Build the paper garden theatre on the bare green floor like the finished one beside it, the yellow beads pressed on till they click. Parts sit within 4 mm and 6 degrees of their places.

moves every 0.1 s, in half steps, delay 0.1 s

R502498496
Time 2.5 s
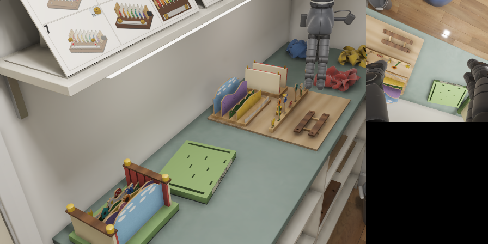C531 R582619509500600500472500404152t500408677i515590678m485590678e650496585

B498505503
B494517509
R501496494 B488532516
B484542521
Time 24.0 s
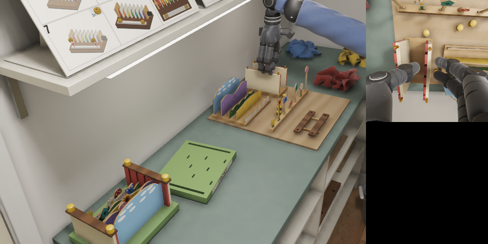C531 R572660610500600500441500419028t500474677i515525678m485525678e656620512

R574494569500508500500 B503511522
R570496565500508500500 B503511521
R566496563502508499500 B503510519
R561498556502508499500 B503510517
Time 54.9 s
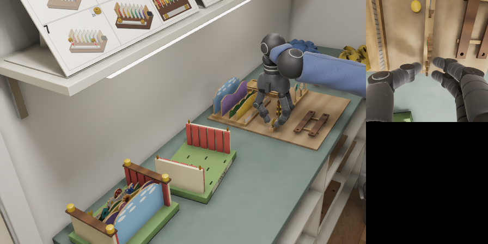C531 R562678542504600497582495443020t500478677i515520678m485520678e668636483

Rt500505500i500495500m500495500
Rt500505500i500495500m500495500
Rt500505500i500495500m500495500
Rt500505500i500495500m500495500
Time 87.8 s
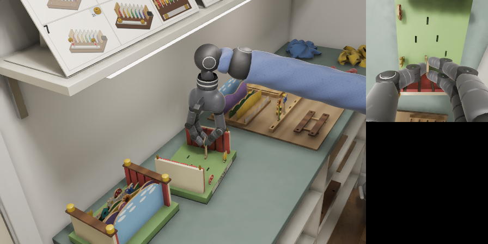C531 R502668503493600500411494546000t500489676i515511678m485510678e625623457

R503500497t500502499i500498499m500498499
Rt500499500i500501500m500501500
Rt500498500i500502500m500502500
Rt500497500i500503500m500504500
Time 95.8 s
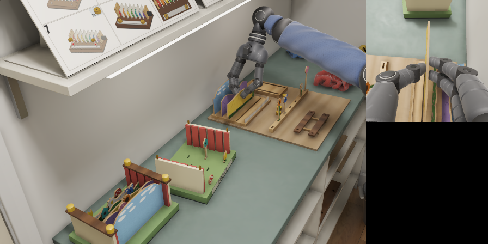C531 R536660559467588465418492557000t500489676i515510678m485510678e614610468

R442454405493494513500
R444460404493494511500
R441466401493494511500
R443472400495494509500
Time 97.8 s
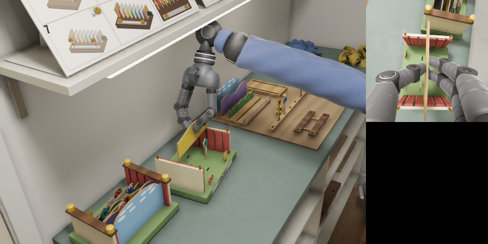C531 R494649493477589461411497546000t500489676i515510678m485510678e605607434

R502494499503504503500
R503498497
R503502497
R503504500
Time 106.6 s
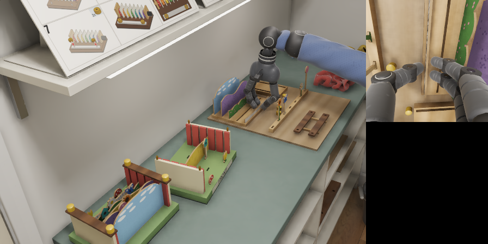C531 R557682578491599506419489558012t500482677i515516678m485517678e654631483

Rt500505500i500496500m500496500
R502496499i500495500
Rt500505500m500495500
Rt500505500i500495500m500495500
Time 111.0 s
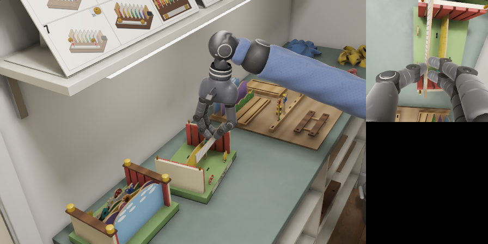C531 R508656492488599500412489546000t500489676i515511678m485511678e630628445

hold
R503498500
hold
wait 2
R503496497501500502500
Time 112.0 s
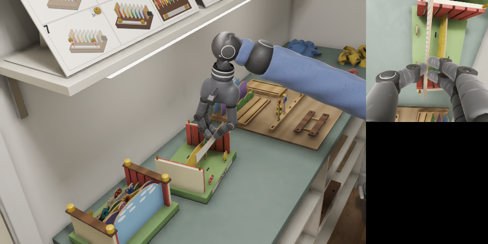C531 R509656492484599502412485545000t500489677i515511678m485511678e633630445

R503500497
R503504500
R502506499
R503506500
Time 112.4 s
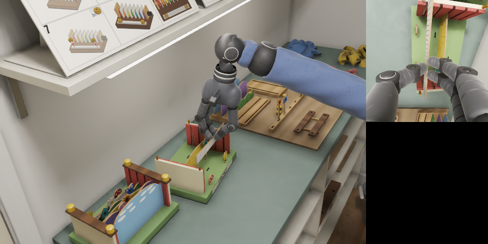C531 R509657492483599503412484545000t500489677i515511678m485511678e634630445

R504504502
R505502503
R505502503
R505504503
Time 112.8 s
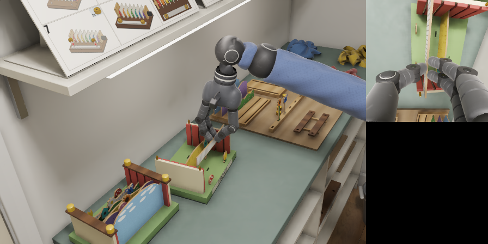C531 R509659493483599503412484545000t500489677i515511678m485511678e635631446

R503506500
R503506497503500500500
R501506494504500499500
R501506494506500498500t500507497i500493497
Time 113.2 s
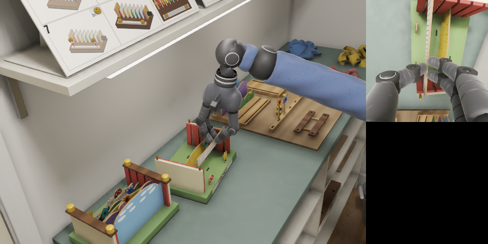C531 R510661493483598504412483545000t500489677i515511678m485511678e636631447

R499508493506500498500
R501508494506500498500
R502504496
hold
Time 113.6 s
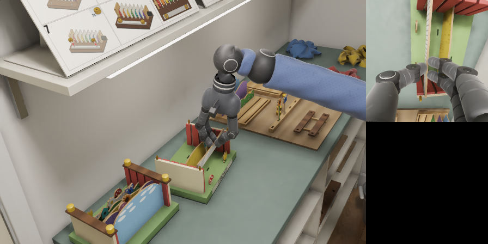C531 R509663493485599508412483544000t500489677i515510678m485511678e638632451

hold
hold
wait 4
R503504497
R503514497501498502500t500506498i500495498m500495498
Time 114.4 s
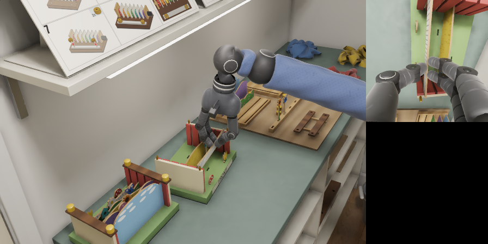C531 R509663492485599508412483544000t500489677i515510678m485511678e638632451

R505526496505498509500t500505498
R506532498507500515500
R507536499509500518500m500496498
R506536498509500518500t500505498
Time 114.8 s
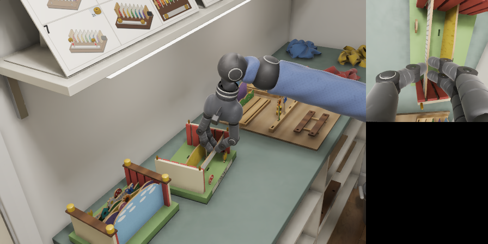C531 R509668492480597510413477543000t500489677i515511678m485511678e644634454

R504534499i500496498
R503530497
R502522499500500503500
R502516499
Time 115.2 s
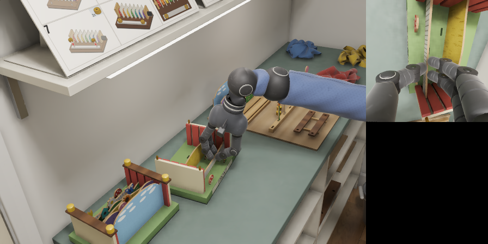C531 R509677492472595514415469542000t500489677i515511678m485511678e653637460

R503506500
R502502499t500503499i500497499m500497499
R503498497t500501500i500499500m500499500
Rt500499500i500501500m500501500
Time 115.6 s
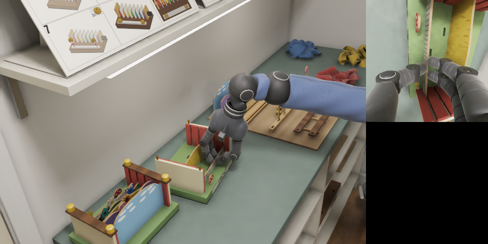C531 R509679492472595514415468542000t500488677i515511678m485511678e653638461

Rt500498500i500502500m500502500
Rt500496500i500503500m500503500
Rt500495500i500504500m500504500
Ri500504500
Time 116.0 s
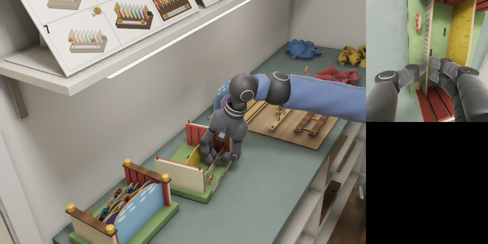C531 R510679492472595514415468542004t500486677i515513678m485513678e654638461

Rt500497500
hold
hold
hold
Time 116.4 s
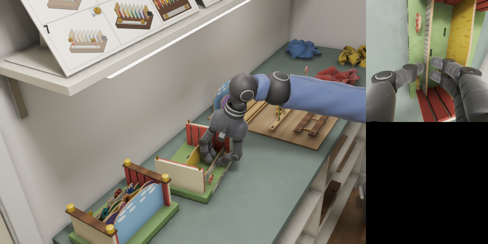C531 R510679492472595514415468542012t500482677i515516678m485516678e654638461

hold
R503498497
R505498496
hold
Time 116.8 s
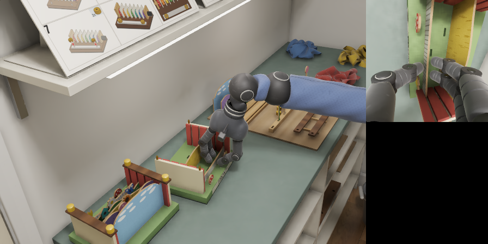C531 R510679492472595514415468542012t500482677i515517678m485517678e654638461

R504496499
hold
hold
hold
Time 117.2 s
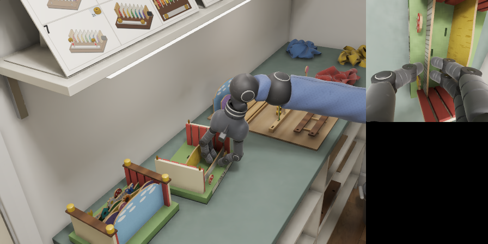C531 R510679492472595514415468542012t500482677i515517678m485517678e654638461

R505482496
R509468495
R513462494
R522462495t500497499i500503500m500503500
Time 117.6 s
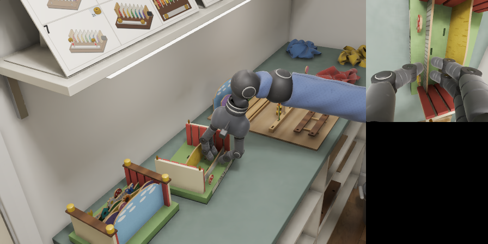C531 R511675492471595514415468542012t500482677i515517678m485517678e654638459

R542464497
R561464502500502497500
R579464516t500499500
R588464529500504497500
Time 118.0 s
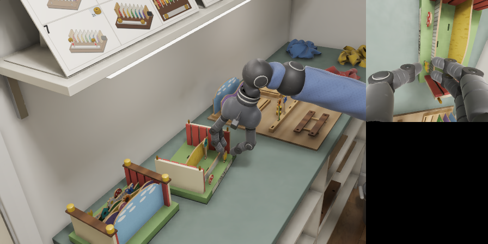C531 R520668492472595514415469543018t500479676i515519678m485519678e658641454

R589470554499504496500
R582474573499504496500e507506471
R574476589498504494500
R572478596498504494500
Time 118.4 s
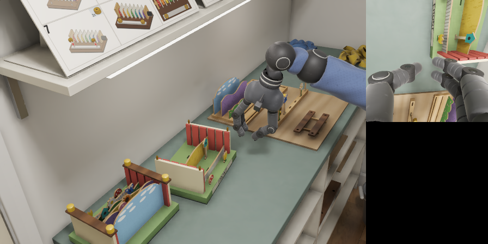C531 R538663504474595514416470545018t500479676i515519678m485519678e665644446

R570480597498504494500
R573480598498506494500
R573476598498506494500
R572476599499504493500
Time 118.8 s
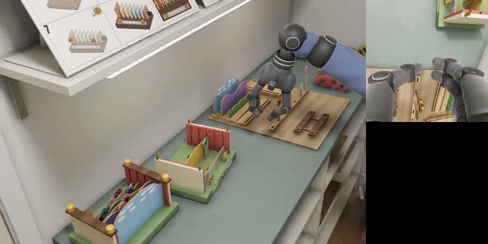C531 R553659524477597512416475548018t500479676i515519678m485519678e661643442

R570478600499504493500
R571482602498504494500
R570486600498506494500
R569492601e487488557
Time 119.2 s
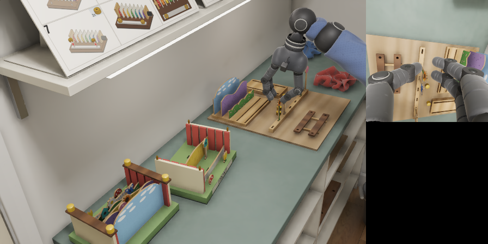C531 R568656545481598510417479551018t500479676i515519678m485519678e656641446

R569496601501504494500e492486563
R569504601499504493500
R569508601499504493500
R569512601498504494500
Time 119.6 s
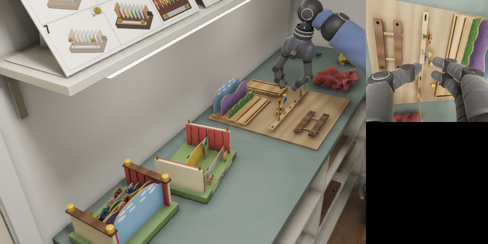C531 R581657566485599509417483554018t500479676i515519678m485519678e653638456

R566512598498504494500
R564510595499504496500
R556512583499504496500
R546514563
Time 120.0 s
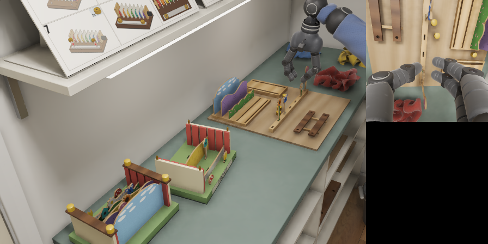C531 R596660589489599507418487557018t500479676i515519678m485519678e656635474

R530520537500502497500
R515524516
R505516503
hold
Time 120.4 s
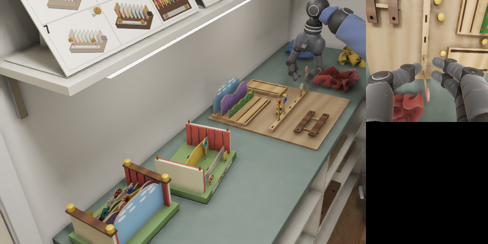C531 R600665594491599506419489557018t500479676i515519678m485519678e658635478

hold
hold
R503506500503500500500
R503516500
R504524499
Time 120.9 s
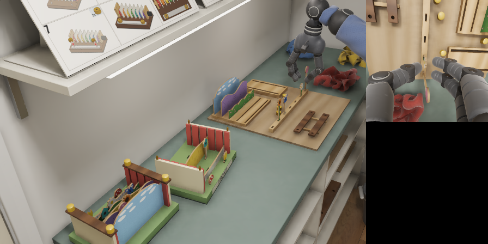C531 R600666594491599508419488557018t500479676i515519678m485519678e660635478

R503524497
R503522497
R503518497
R502510499
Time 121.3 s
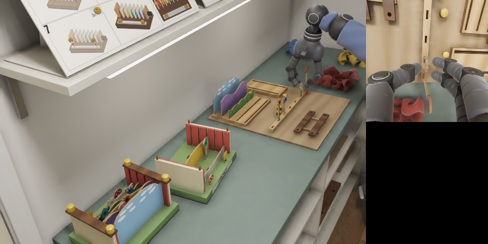C531 R600671594491599508419488557018t500479676i515519678m485519678e663636478

hold
hold
Rt500504500i500496500m500495500
R503496497i500495500
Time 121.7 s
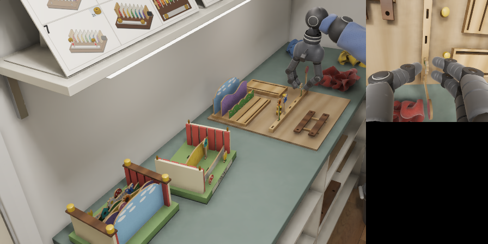C531 R600673595491599508419488557017t500479676i515519678m485519678e664637478

Rt500504500m500495500
Rt500504500i500495500m500494500
Rt500504500i500495500m500495500
Rt500504500i500495500m500494500
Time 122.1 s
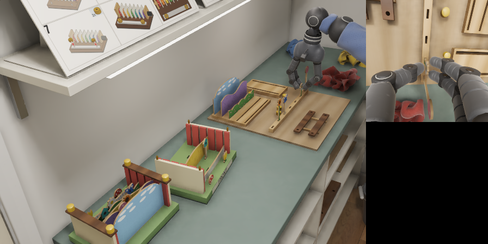C531 R600673594491599508419488557007t500484676i515514678m485513678e664637478

Rt500504500i500495500m500494500
Rt500501500i500495500
Rt500503499i500498499m500497499
Rt500507497i500496498m500495497
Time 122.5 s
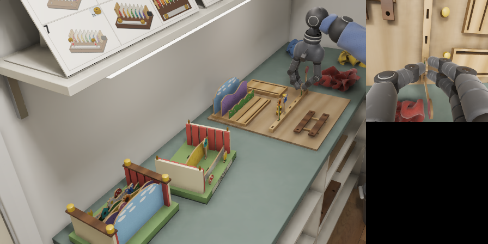C531 R600673594491599508419488557001t500486677i515510679m485509679e664637478

Rt500510495i500495497m500494496
hold
Rt500510496i500493497m500492497
hold
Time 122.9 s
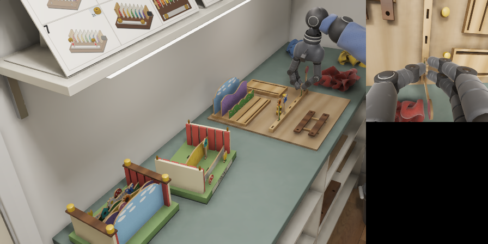C531 R600673594491599508419488557000t500488676i515510678m485509678e664637478

hold
R502482499
R502468499
R499456496
R494454489
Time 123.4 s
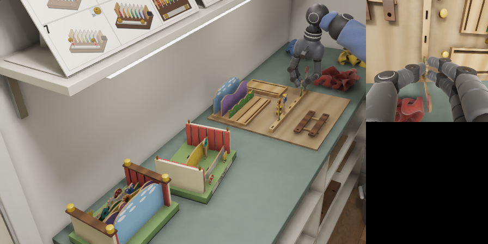C531 R600668594491599508419488557000t500488676i515510678m485509678e662636478

R476458473501500502500
R456466455503498503500
R437474435502496506500e471500467
R422472422502496506500e470502460
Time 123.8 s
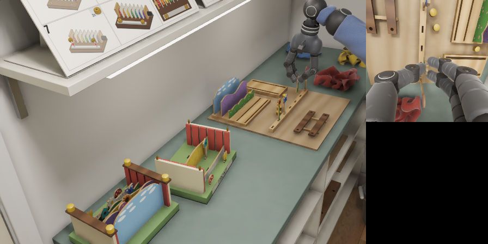C531 R593662588489599509419486556000t500488676i515510678m485509678e659636475

R413472414502496506500e475502459
R413472411502496506500e481502461
R416472411503496507500e481500464
R417472410503496507500
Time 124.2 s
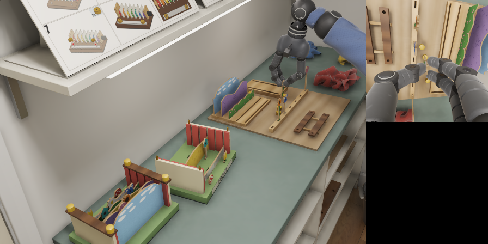C531 R572656568484598511418481553000t500488676i515510678m485509678e653637463

R416472408502496506500
R418474407501496507500
R418476407501496507500
R416478406502496506500
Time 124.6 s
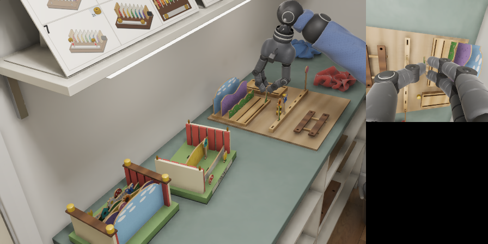C531 R554652549480597513417476551000t500488676i515510678m485509678e651637456

R416478406502496506500
R418476407502498509500
R419474409502496509500
R418474407502496506500
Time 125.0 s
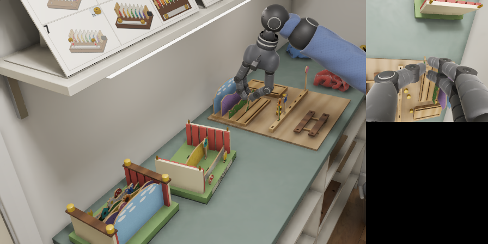C531 R538648532476596515417472549000t500488676i515510678m485509678e650637455

R418478407501496504500e468486495
R418488404499496506500
R422508403497496503500
R429526406497496497500
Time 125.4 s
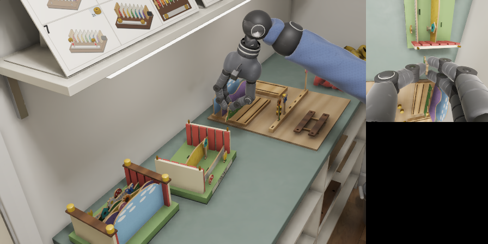C531 R521645512474595515417470546000t500488676i515510678m485509678e645635454

R435546409494496489500
R440560415490494485500
R451568432489496483500
R462568446492496483500
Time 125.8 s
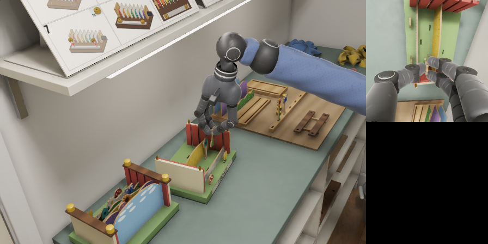C531 R507657494482598510413480545000t500488676i515510678m485509678e638631453

R479556468494498489500
R493538485496500495500
R502520496
R504504499
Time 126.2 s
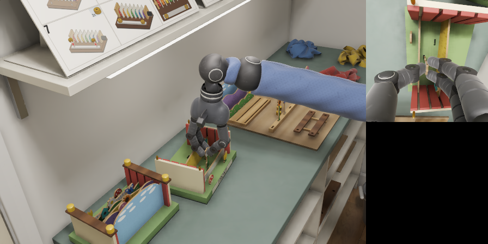C531 R503668488490599507411488545000t500488676i515510678m485509678e632628453

hold
hold
R503498500500496500500
R503498500500494500500
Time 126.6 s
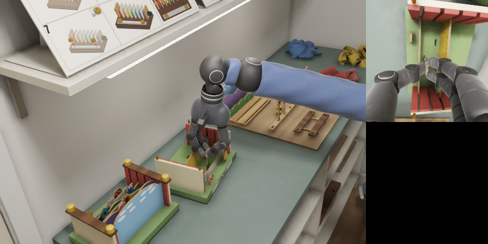C531 R503668488489599506411488545000t500488676i515510678m485509678e633628453

R503500500
R502502499
R502502499
R502502499
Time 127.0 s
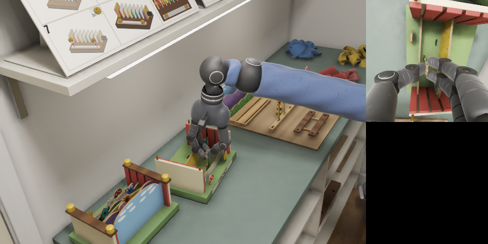C531 R503670488489599506410488542000t500488676i515510678m485509678e633628453

R504504499
R504504499
hold
R502498499
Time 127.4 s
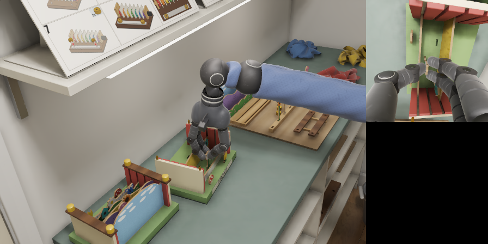C531 R503671488489599506410488542000t500488676i515510678m485509678e633628453

hold
hold
hold
R503500497
R503504497
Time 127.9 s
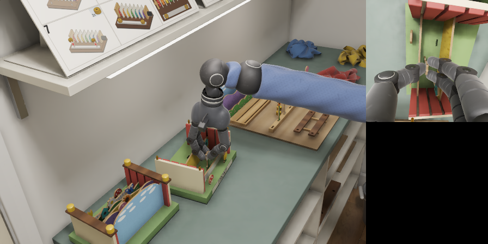C531 R503671488489599506410488542000t500488676i515510678m485509678e633628453

R502506499
R502506499
R502506499
R503504497t500507497i500495498m500494497
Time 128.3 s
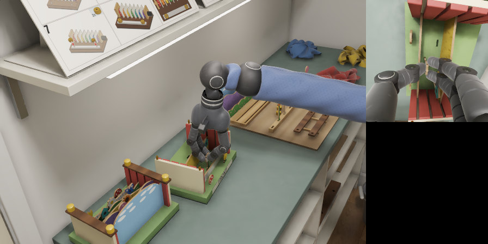C531 R503673488489599506410488542000t500488676i515510678m485509678e633629453

Rt500502499i500498499m500498499
Rt500499500i500501500m500501500
Rt500498500i500502500m500502500
Rt500497500i500503500m500503500
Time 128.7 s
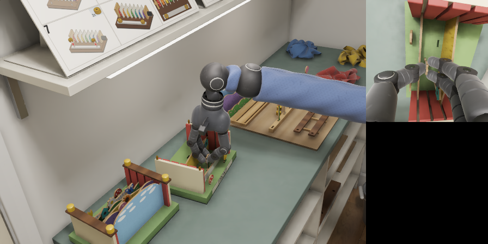C531 R503674488489599506410488542001t500487676i515510678m485509678e634629454

Rt500496500i500504500m500504500
Rt500495500i500505500m500506500
Rt500498500i500506500
Ri500506500m500506500
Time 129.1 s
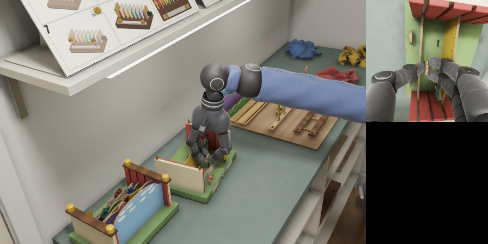C531 R503674488489599506410488542008t500483676i515513678m485512678e634629454

Ri500506501
Rm500505500
Ri500505502m500505501
R503498500m500505501
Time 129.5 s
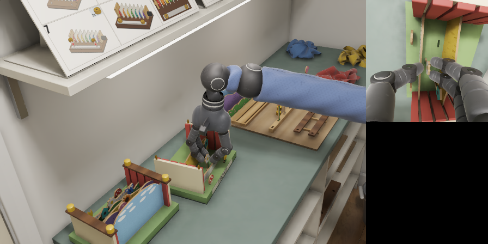C531 R503674488489599506410488542011t500482676i515516677m485515677e634629453

Ri500505502m500506502
R503498497
R502496499
hold
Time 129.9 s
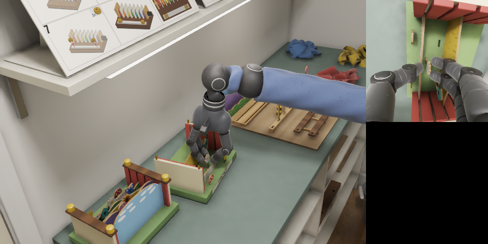C531 R504674488489599506410487542013t500482676i515518678m485517678e635629453

hold
Ri500502500
hold
R500494500
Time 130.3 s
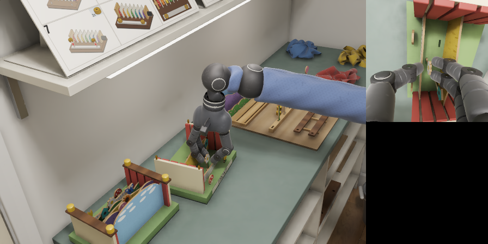C531 R504674488489599506410488542013t500482676i515518679m485517678e635629453

R502480499
R504464499i500501500
R508448501m500502501
R517442505t500497500i500501500m500501500
